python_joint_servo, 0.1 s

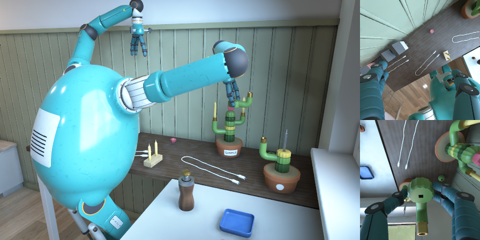R joints 118 90 -81 110 95 -101 24, 465 -370 1058, 10 -26 -96, 94 35 0, 44, tips 0 -30 145, 12 31 146, -12 30 146. L joints 151 71 -87 91 -49 112 -47, 400 186 1256, 0 0 -100, -28 -96 0, 126, tips 0 75 145, 12 -74 147, -12 -74 147. Torso joints 434. Base. Camera -512 -925 1319, 71 64 -30, 67 -75 -1
right.servo_j([2.058, 1.573, -1.414, 1.919, 1.665, -1.762, 0.414])
right.gripper.move(0.044)
right.move_thumb(0.000, -0.030, 0.145)
right.move_index(0.012, 0.031, 0.146)
right.move_middle(-0.012, 0.030, 0.146)
left.servo_j([2.644, 1.232, -1.516, 1.591, -0.860, 1.948, -0.827])
left.gripper.move(0.126)
left.move_thumb(0.000, 0.075, 0.145)
left.move_index(0.012, -0.074, 0.147)
left.move_middle(-0.012, -0.074, 0.147)
torso.move(0.434)
base.move(0.000, 0.000, 0.000)

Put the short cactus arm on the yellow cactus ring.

right.servo_j([2.002, 1.657, -1.427, 1.828, 1.609, -1.712, 0.231])
right.gripper.move(0.029)
right.move_thumb(0.000, -0.003, 0.135)
right.move_index(0.012, 0.008, 0.140)
right.move_middle(-0.012, 0.009, 0.140)
left.servo_j([2.639, 1.231, -1.518, 1.593, -0.862, 1.944, -0.829])
torso.move(0.435)
